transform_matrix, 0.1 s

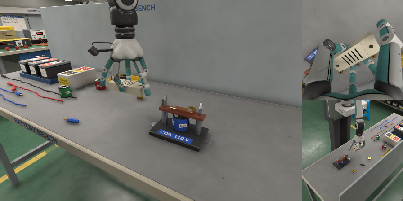R 497 -217 934, 0 0 -100, 100 8 0, 48, tips 0 -33 146, 90 -29 145, 18 26 146, -18 26 146, -94 -31 143. Base. Camera 95 -588 1128, 74 52 -42, 57 -82 -1
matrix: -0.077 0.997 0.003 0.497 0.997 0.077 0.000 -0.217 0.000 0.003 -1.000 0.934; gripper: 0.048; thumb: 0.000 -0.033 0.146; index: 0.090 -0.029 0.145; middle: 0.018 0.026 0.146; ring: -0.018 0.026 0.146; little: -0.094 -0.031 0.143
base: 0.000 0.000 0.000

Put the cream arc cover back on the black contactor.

matrix: -0.076 0.997 -0.001 0.497 0.997 0.076 0.000 -0.258 0.000 -0.001 -1.000 0.965; gripper: 0.033; thumb: 0.000 -0.017 0.139; middle: 0.013 0.013 0.141; ring: -0.012 0.015 0.141; little: -0.091 -0.030 0.145
